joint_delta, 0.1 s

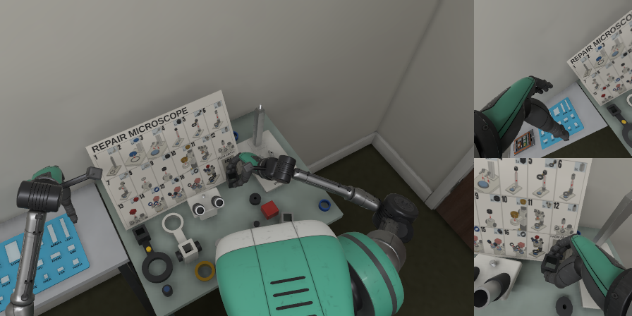R joints 41 56 -35 122 44 -63 72, 538 -147 76, 10 49 -86, 98 -21 0, 32, tips 14 23 124, 24 69 125, 6 70 125, -10 42 56, -22 42 51. L joints 103 62 -53 101 75 -98 33, 540 296 341, 0 0 -100, -100 0 0, 96, tips 15 12 123, 21 -106 124, 4 -106 125, -13 -107 122, -28 -104 102. Torso joints 180. Base. Camera -44 184 1229, 47 -27 -84, -48 -88 2

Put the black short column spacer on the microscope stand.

R563524518469606487433485t501512498i499493498m500496499r500500500l500500500 L502499501499500498500500 T499 B500500500
